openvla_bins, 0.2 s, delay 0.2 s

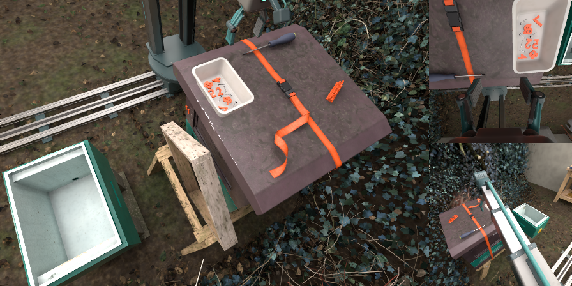R 78 -282 556, -13 39 91, -87 39 -29, 74. Base. Camera 1454, 13 -39 -91

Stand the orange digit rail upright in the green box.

154 134 131 124 139 153 110 128 128 128
